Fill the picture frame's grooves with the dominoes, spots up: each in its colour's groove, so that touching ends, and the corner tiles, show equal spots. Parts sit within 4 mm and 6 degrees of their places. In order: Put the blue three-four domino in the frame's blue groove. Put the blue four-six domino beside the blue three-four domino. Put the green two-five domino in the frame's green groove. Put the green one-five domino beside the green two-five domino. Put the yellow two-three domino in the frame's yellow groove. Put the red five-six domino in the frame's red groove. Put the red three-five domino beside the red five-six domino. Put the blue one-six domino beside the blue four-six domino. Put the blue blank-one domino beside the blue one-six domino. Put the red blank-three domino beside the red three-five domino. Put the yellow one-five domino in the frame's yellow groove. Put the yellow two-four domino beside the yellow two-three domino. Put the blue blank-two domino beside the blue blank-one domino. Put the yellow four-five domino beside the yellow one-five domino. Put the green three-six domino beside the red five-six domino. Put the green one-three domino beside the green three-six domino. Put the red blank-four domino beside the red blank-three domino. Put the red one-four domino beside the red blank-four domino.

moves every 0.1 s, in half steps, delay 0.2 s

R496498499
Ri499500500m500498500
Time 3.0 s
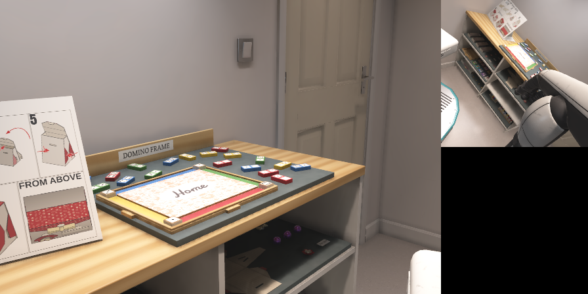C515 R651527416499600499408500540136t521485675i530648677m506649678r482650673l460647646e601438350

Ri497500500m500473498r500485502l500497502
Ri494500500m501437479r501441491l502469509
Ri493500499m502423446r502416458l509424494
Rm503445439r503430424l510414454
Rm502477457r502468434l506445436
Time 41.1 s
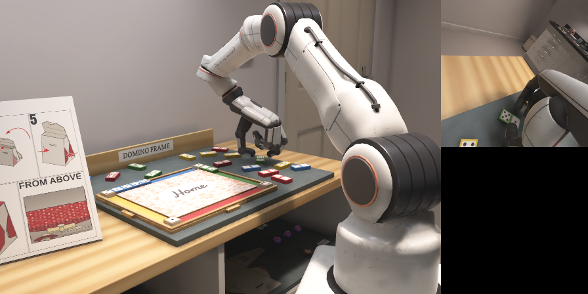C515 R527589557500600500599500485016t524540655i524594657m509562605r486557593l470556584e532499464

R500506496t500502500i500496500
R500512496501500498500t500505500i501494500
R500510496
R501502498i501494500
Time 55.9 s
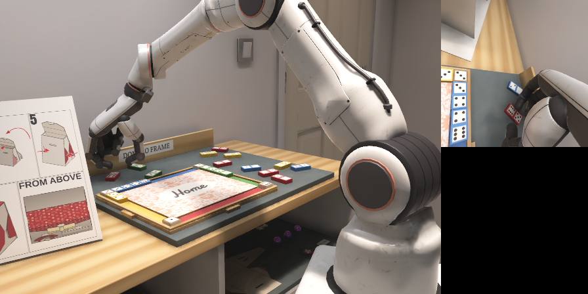C515 R431585522513598517401514495017t524539654i524594657m509562605r486557592l470556584e521486444

Rr500500501
hold
hold
R501506498
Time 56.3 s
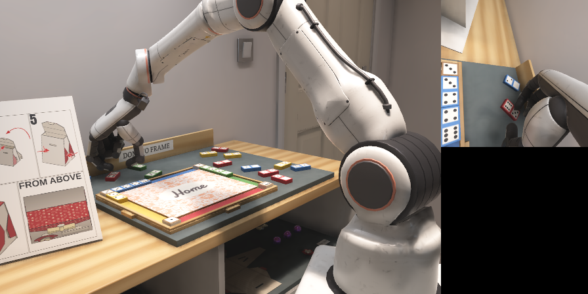C515 R430587525513597521401514499017t524539654i524594657m509562605r486557594l469555585e520487444

R501514498
R501514498498498499500
R503510499
R502506501500500500500
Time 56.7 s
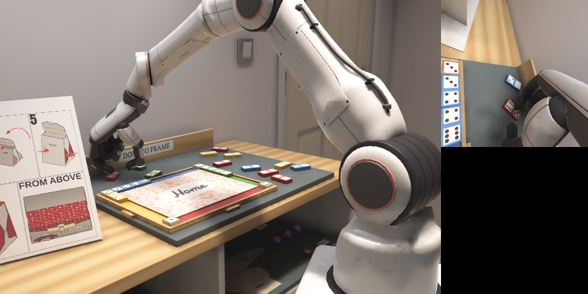C515 R430589525513597521401514499017t524539654i524594657m509562605r486557594l469555585e520487444

R503504499
R503504492
R502504484
R502504471
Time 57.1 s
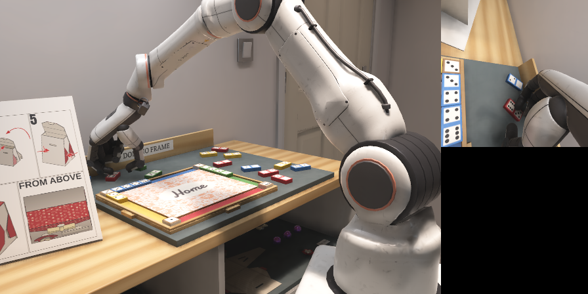C515 R430590525513597520401514498017t524539654i525593656m509562605r486557594l469555585e519488445

R503504463
R502502467i499501501
R502502477
R502498488i499502501
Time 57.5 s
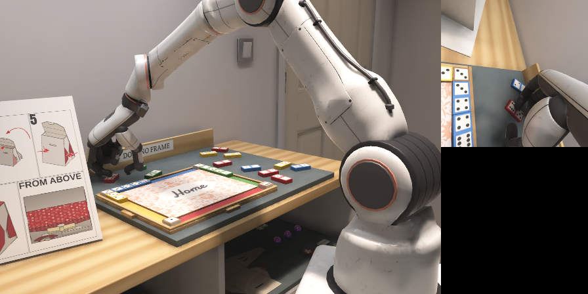C515 R430590519513597521401513498017t524539654i525593656m509562605r486557594l469555585e521485442

R502494494
R501492496500502500500
R501490498499502502500
R496488500493506506500i500499499
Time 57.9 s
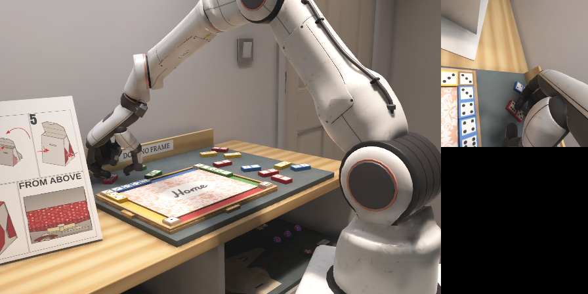C515 R430590517513597520401514498017t524539654i524594657m509562606r486557594l469555585e521484440

R488488504485510512500
R482496504477512517500
R481502506474514518500
R488506504482510515500
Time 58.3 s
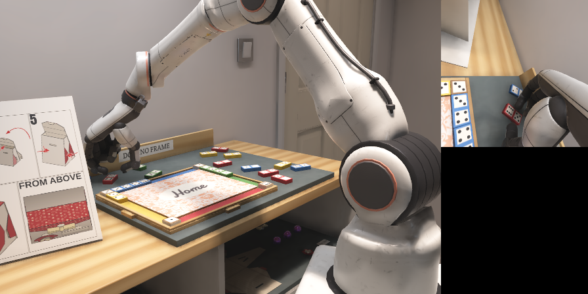C515 R428588517508599512400508503017t524539654i524594656m509562606r486557594l469555585e521484441

R494506500490504509500
hold
hold
hold
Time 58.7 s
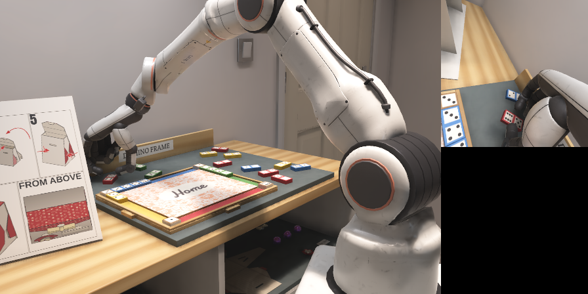C515 R424589517500600500400500509017t524539654i524594656m509562606r486557594l469555585e521488446

R500506500500498500500t500505500i500496500
R499514502500496500500
R499512502i500496500
Rt500502500i500495500
hold
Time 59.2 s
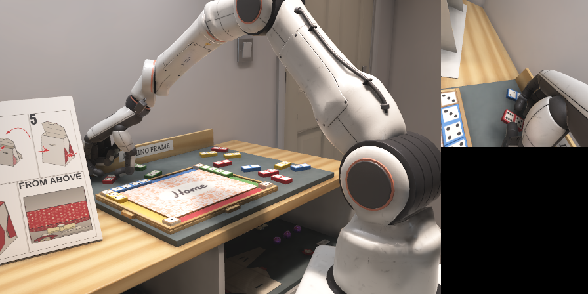C515 R424591517500600500400500507012t524543654i525591656m509562606r486557594l469555585e520489447

Rt500502500i500495500
R501500498t500503500i500495500
Rt500499500i500499500
Rt500501499i500498499m500500498r500501499l501500499
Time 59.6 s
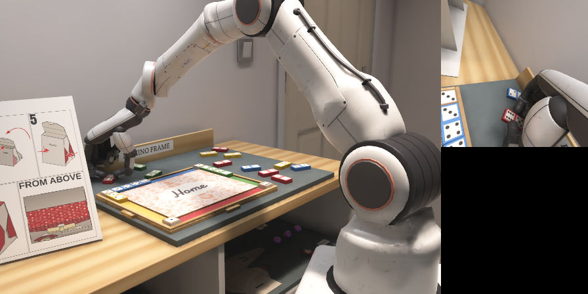C515 R424592518500600500400500507008t524545655i525586657m509562605r486557594l469555585e520489447

R503496499t501504498i501496497m500499495r500500496l501501496
R503486499t501505498i501495497
R505472498502502501500m500500495r500500496l501501496
R513460494502512501500t500507498i501494498m500500495r500500496l501501496
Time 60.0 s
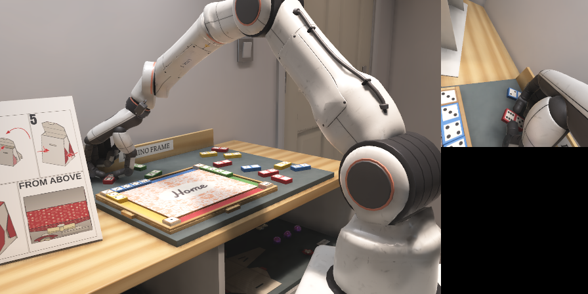C515 R424591518500600500400500507008t524544655i525586656m509562602r486557591l470556582e520490447

R521454491500524500500r500500496
R532460488499536497500t500507497m500500496r500501496l500501497
R541474487499546497500m500500496r500501496l500501497
R544486484501550498500
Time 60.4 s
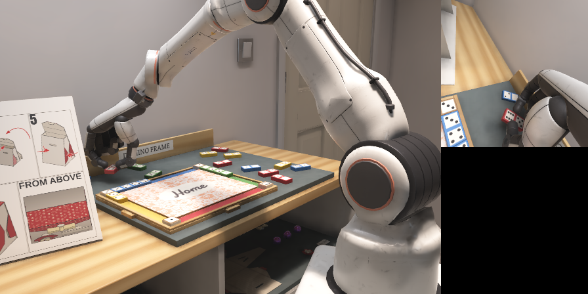C515 R427583517500600500402500520007t524545655i525586657m509561597r486557586l470557578e523484443

R544494484501548498500m500500496r500501496l500501497
R540498485501544498500
R536498488501540498500i501493497m500501497r499501497l500501497
R534498489499538497500m500502498r499502498
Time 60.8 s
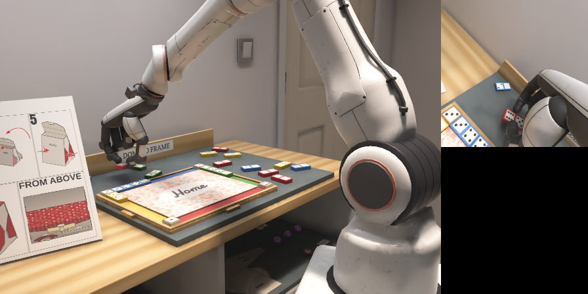C515 R437581514500600499416501554007t524545655i525586657m509562592r486558582l469559574e530475432

R535498487499538497500
R537500486500540496500
R537500486500540496500
R539498487499544497500
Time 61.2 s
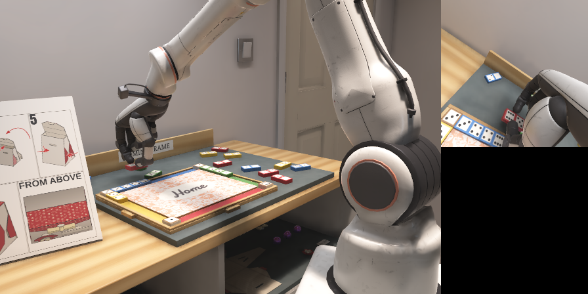C515 R444581511500600498435502576008t524545655i525586657m509564589r486560580l469559572e535471425

R543498486499548497500
R551500483499556497500
R556500480499564497500
R565500479497574497500
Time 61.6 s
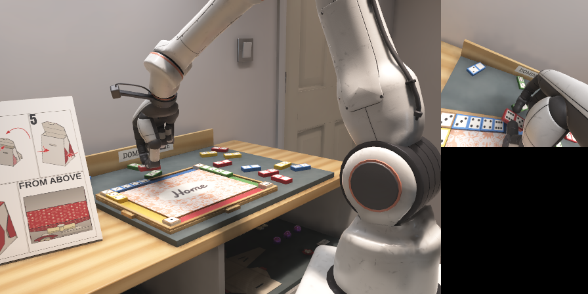C515 R453581508500600497466503594009t524545655i525586657m509564589r486560580l469559572e538469420

R570498479497580497500
R572500478497582497500
R573500476495584496500
R574500474495586496500
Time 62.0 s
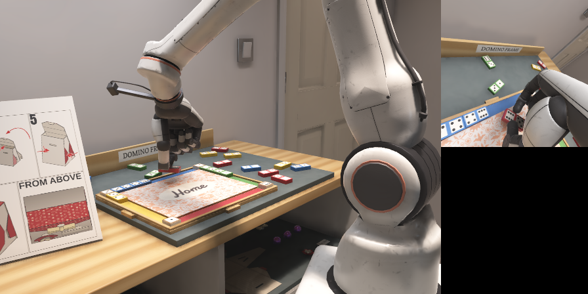C515 R467581504496600496522505597009t524545655i525586657m509564589r486560580l469559572e539468416

R572500473495586496500
R574502474494586498500
R573500476494584500500
R574500474496586500500
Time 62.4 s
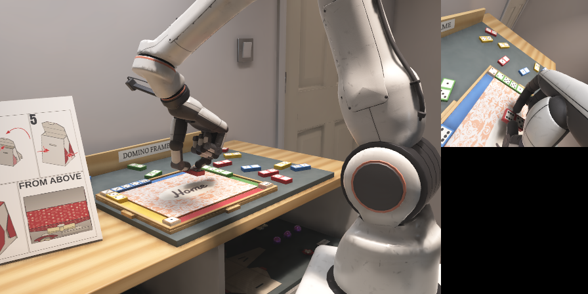C515 R483581498493600497577507564009t524545655i525586657m509564589r486560580l469559572e538468417

R571502475496586499500
R571502475496586499500
R571500475496586500500
R569500474496584500500
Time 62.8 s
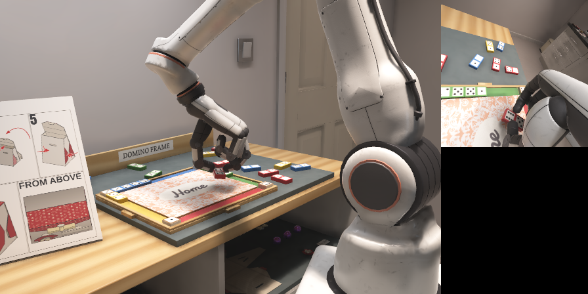C515 R498581494491600501599509504009t524545655i525586657m509564589r486560580l469559572e538469420

R566502478497580501500
R556508482497568501500
R542516486497552501500
R525520490498532499500
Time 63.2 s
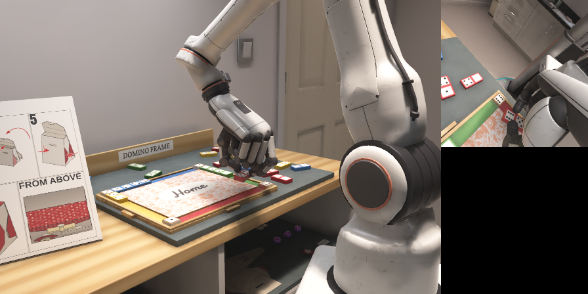C515 R513581489491599507584511446009t524545655i525586657m509564589r486560580l469559572e542469423

R513518494498514499500
R504512500
hold
R501500498500500500500
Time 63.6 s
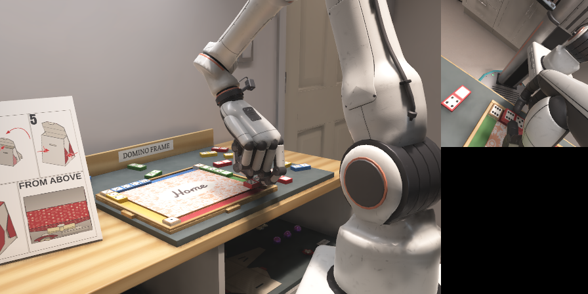C515 R518585487492599508571511430009t524545655i525586657m509564589r486560580l469559572e544469425

R501498498
hold
R498500499500502500500
R499504497499504497500
R499508497
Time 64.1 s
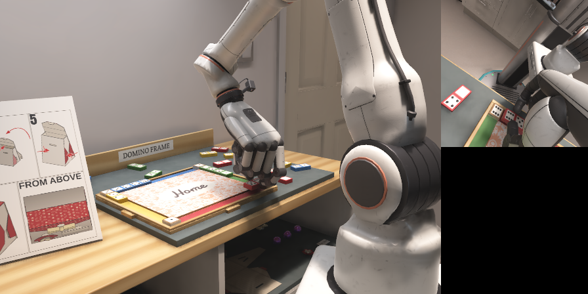C515 R518586487492599507571511430009t524545655i525586657m509564589r486560580l469559572e544469425

R501508498
R503508499
R503506499
R503504497
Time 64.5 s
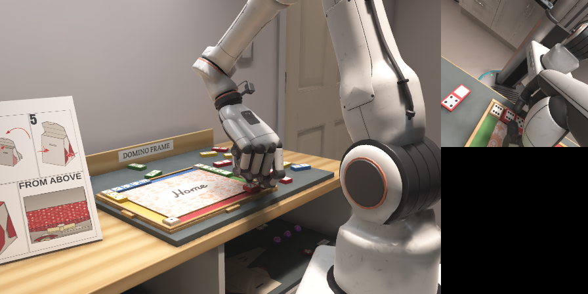C515 R517587487494600507569509429009t524545655i525586657m509564589r486560580l469559572e543470426

R503502497
R503502499497500497500
R502502501494500493500
R500502504491500490500
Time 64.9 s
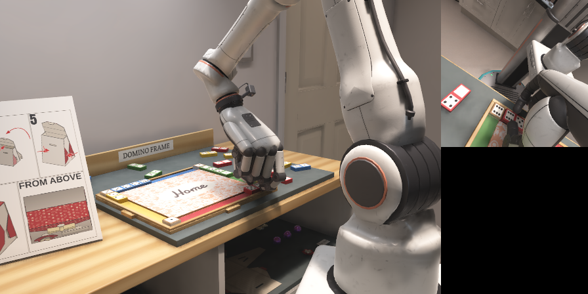C515 R518588487494600507570509429009t524544655i525585657m509564589r486560580l469559572e543470427

R499502504491500490500
R497502503494500493500
R500500500497500497500
hold
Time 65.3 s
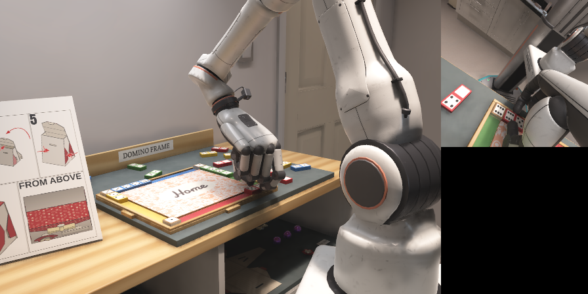C515 R518589487500600501570501428009t524544655i525585657m509564589r486560580l469559572e539472432

R501500498
hold
hold
Rt501505499i501495498r500501500
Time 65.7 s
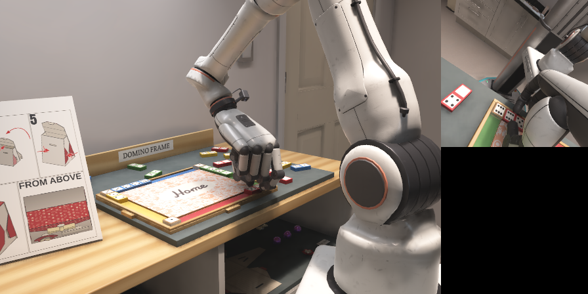C515 R518589488502600500570499428009t524544655i525585657m509564589r486560580l469559572e538473433

Rt500501499i500499499
R503490499t500499500i500501500r500499500
R501478503500498500500t500498500i500502500r500499500
R498468516503490499500t500497500i500503500
R493466536503478497500t500494500i499507500m500499506r500500504l501498504
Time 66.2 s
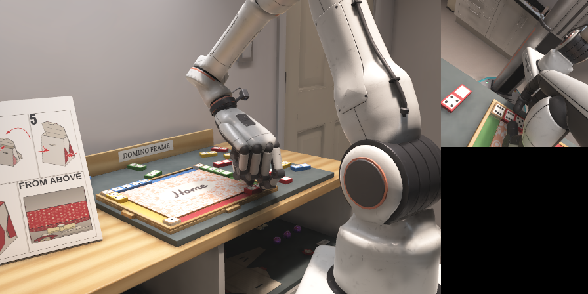C515 R518588488502600500570499428009t524544655i525586657m509564589r486560580l469559572e538473433

R490472562506464496500t500496500m500499508r500499505l500498504
R488484585508452495500t500498500m500499508r500498510l501497508
R483494604511440493500m499500509l501498506
R481500615515434495500t500501500m499499508r500499506l500500505
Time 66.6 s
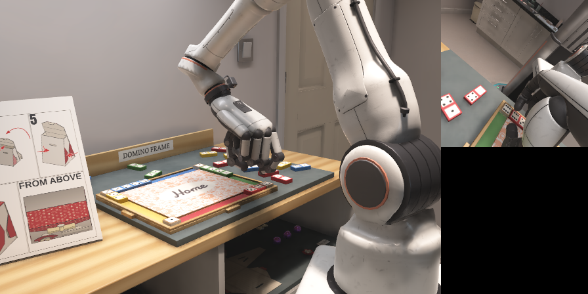C515 R516582498503600503583499445017t524539655i524593657m509562596r486558584l469557576e537473433

R481500621517430495500r500500503l500500502
R481498619518430498500i500500499m500500503r500500503l500500503
R483498622516430502500
R483498620518430504500l501500502
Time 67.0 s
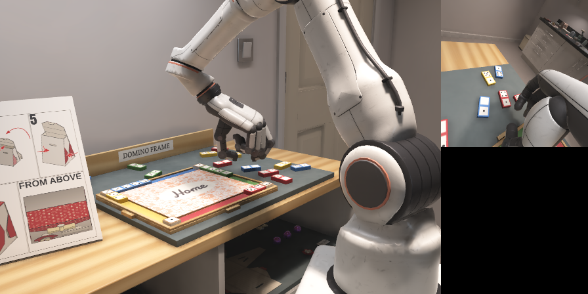C515 R512582524502599513600499491016t524540655i524594657m509561604r486557592l469556582e533477437

R485498620518430504500
R483496620517430506500
R485498622516430508500
R485496620515432512500
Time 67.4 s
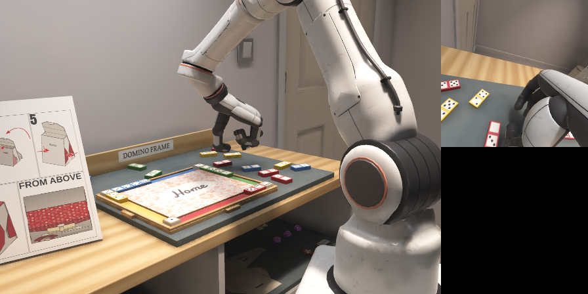C515 R508582551491598520591500542017t524540655i524594656m509562605r486557593l470556584e534477439

R487496615512436513500
R489498605513442511500
R491502586511454510500
R495510566509466510500
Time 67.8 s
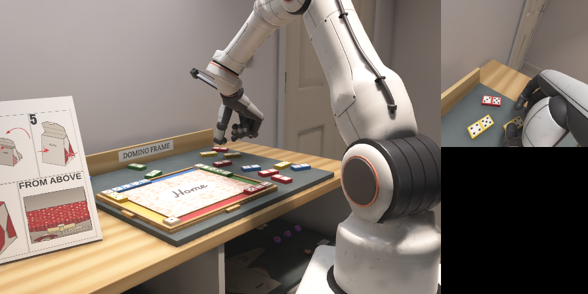C515 R503582577475595516559502581017t524540655i524594656m509562605r486557593l470556584e539480447

R499518549508476507500
R502524530507486505500
R500522513505494504500
R500518504503498503500
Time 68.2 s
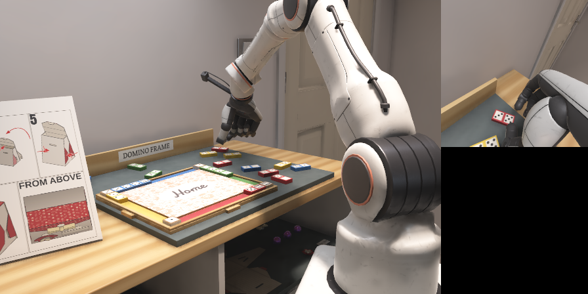C515 R501586590467593512538501593017t524540655i524594656m509562605r486557593l470556584e542487457

hold
hold
R501498498502500501500
hold
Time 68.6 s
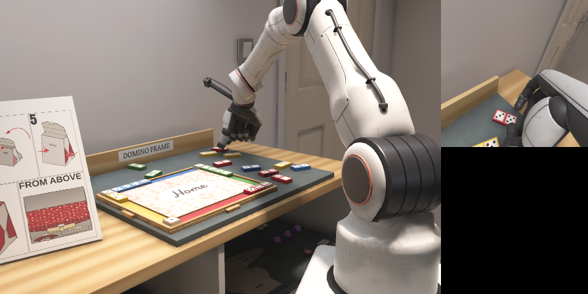C515 R500589591465593513536500593017t524540655i524594656m509562605r486557593l470556584e543489459

hold
R500508496t500503500i500497500
R500516496t500505500i500495500
R499514497
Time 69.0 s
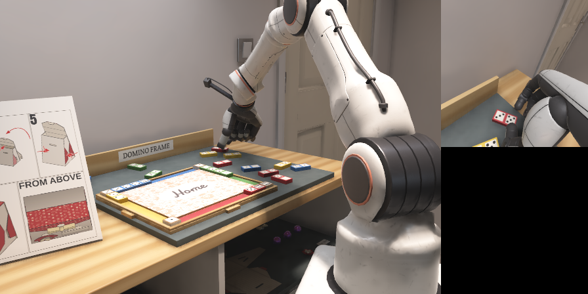C515 R500590591465593513536500593017t524540655i524594656m509562605r486557593l470556584e543489459

Rt500503500i501495500
Ri501495500
Rt500501500i501495500
Rt500502500i500495500
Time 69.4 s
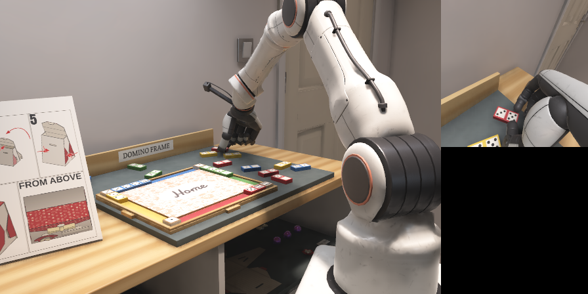C515 R500592591465593513536500593009t524545655i525588657m509562605r486557593l470556584e542490460

Rt500500499i500499499
Rt500502498i500497498m500500498r500500498l500500498
R501496496t501505497i501495497m500500495r500500496l500500496
R501486496r500500496l501501496
R502472494500498500500t501507498i501494498m500500495r500500496l501501496
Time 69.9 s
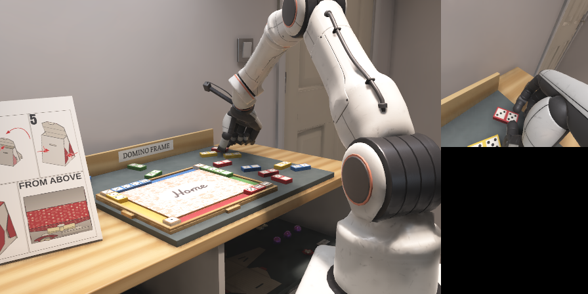C515 R500592591465593513536500593008t524544654i525586656m509562604r486557592l470556583e542490460

R504458478500494500500t500506498m500500496r500500496l501501497
R505452459500488500500t500504499i500496499m500500496r500500496l500501497
R507458436498480499500t500503499i500497499m500500496r500501496l500501497
R509472418497476501500t500504499m500501496l500501497
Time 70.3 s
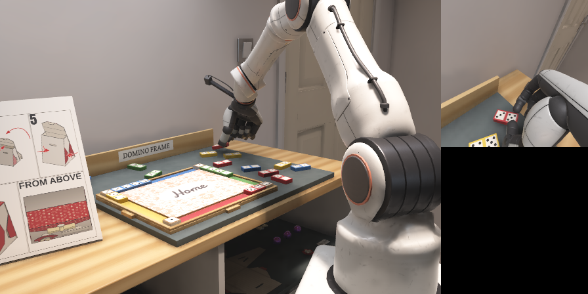C515 R501586588464593512533500594008t525545655i525586657m509562598r486557587l470557578e543487457

R512486411497474501500i501496498m500501497r499501498
R512494411496472500500t500505498i501495497m500501497r499501498l500501498
R508498409496470500500i501494497m500501497r499501497l500501498
R507498407496470500500t501506497m500501497r500501497
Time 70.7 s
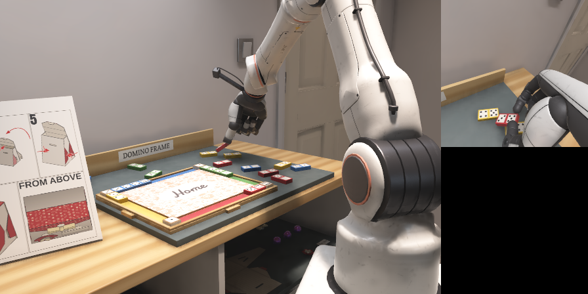C515 R503581570463593505516501599008t524545655i525586657m509563593r486558583l470558575e548477445

R510498399496468500500t501507497r500502498l500500498
R511498389494466500500i501494497
R511498383494462500500m500500499r500502499
R510500376494460500500
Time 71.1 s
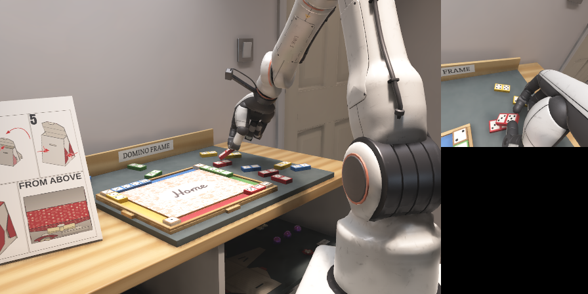C515 R504581549463593495493503600009t524545655i525586657m509564590r486560580l469559573e553471433

R509500371494460500500
R509500371494460500500
R509500371492458499500
R509500371492458497500
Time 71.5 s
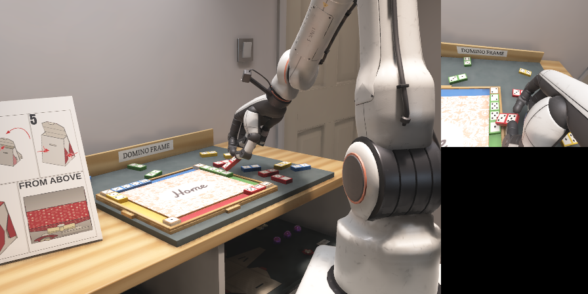C515 R507581521467593483465505594009t525545655i525586657m509564589r486561580l469559572e557466418

R508502375492460497500
R507506383492462497500
R505514406494468498500
R505522436494478500500
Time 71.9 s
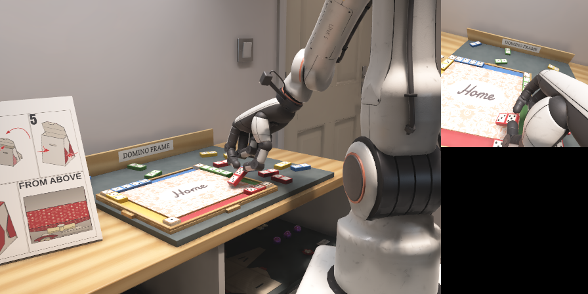C515 R509581493475593472440508580009t525545655i525586657m509564589r486561580l469559572e559464403

R503524463494488500500
R502518484
R500510496498498499500t500506498r499501499
R501504498498498499500t500504498i501496498m500500501r499500500
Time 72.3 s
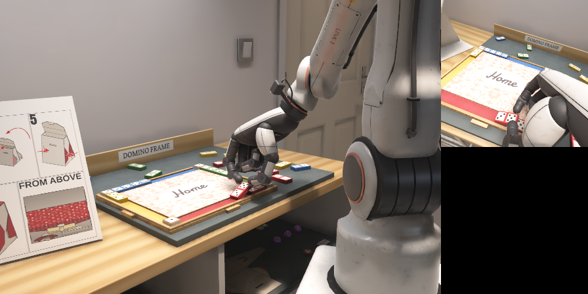C515 R511585481480593468430510571009t525545655i525586657m509564589r486561580l469559572e560463398

Rt499503499i500497499m500499503r500499502l501499502
Rm500499504r500499503l501499503
R500498500m500499504r500499503l501499503
hold
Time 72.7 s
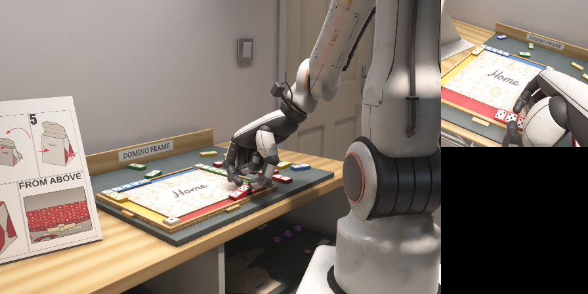C515 R511586480480592467430510570009t525544655i525586657m509563591r486560581l469558573e560463400

R499500502
hold
hold
hold
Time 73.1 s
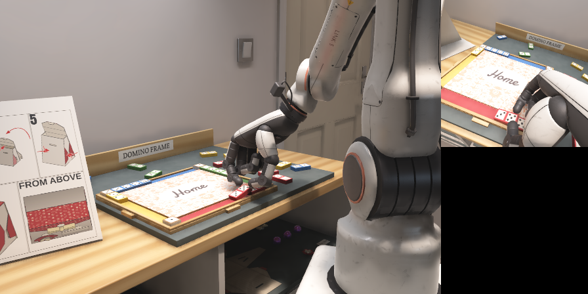C515 R511586481480592467430510570008t524544655i525586657m509563594r486559583l469558575e560463400

R496494500486494503500
R493492502475488504500
R497498503482492502500m500500501r500500501l501500501
R500504500493498502500i501497498
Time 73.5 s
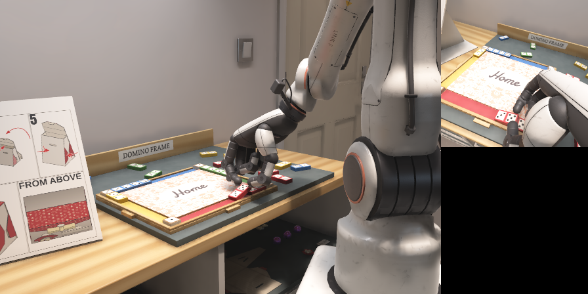C515 R510585480480590460427514567008t524544655i525586657m509563594r486559583l469558575e560463403

R501508498
R500510500t501503499
R500508500i500497499
R499504502
